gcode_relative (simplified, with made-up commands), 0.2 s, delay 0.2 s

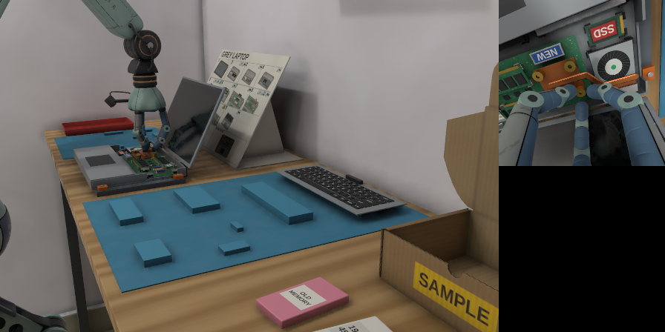R 400 59 43, 0 0 -100, 75 66 0, 17, tips 0 -16 147, 14 8 147, -14 8 146. Base. Camera 99 -1183 345, 41 87 -28, 90 -43 -2

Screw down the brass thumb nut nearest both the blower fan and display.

G91 G1 X-0.9 Y-0.5 Z0.0 A-0.1 B0.5 C24.6 S17.4
